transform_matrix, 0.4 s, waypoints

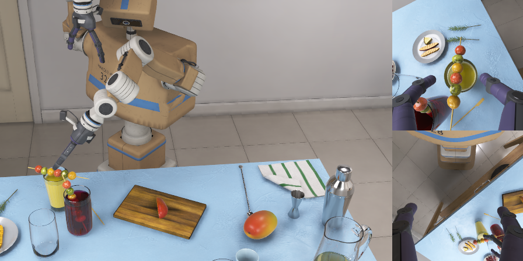R 283 27 382, 0 0 -100, 0 100 0, 126, tips 0 -74 146, 0 74 147. L 578 202 187, 45 -40 -80, -83 -51 -22, 71, tips 0 44 146, 0 -43 147. Camera 1476 1298 1233, -69 -47 -56, -59 81 5
right matrix: -1.000 -0.001 -0.003 0.283 -0.001 1.000 -0.002 0.027 0.003 -0.002 -1.000 0.382; gripper: 0.126; thumb: 0.000 -0.074 0.146; index: 0.000 0.074 0.147
left matrix: 0.321 -0.833 0.450 0.578 -0.764 -0.509 -0.398 0.202 0.560 -0.216 -0.800 0.187; gripper: 0.071; thumb: 0.000 0.044 0.146; index: 0.000 -0.043 0.147

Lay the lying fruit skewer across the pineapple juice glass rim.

right matrix: -1.000 -0.001 -0.001 0.283 -0.001 1.000 -0.001 0.028 0.001 -0.001 -1.000 0.382
left matrix: 0.322 -0.835 0.447 0.533 -0.763 -0.508 -0.399 0.208 0.560 -0.212 -0.800 0.240; gripper: 0.074; thumb: 0.000 0.045 0.146; index: 0.000 -0.045 0.147
